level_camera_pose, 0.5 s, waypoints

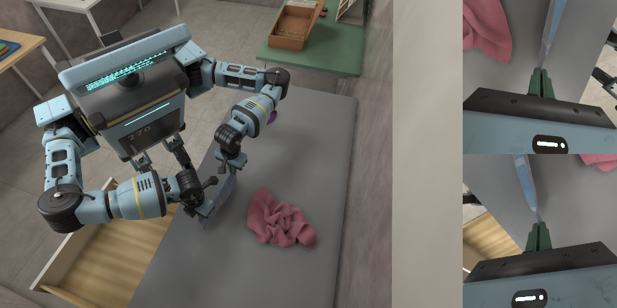R -137 838 324, 5 100 -4, 84 -6 -53, 2. L -27 840 503, 4 100 -2, -85 4 53, 2. Base. Camera 1792, -3 82 57, 100 4 0
R466710331505600496584494447002 L493710376504600498415504553002 B500500500

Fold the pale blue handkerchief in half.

R463705326506600495581492442003 L493706369505600497418506557003
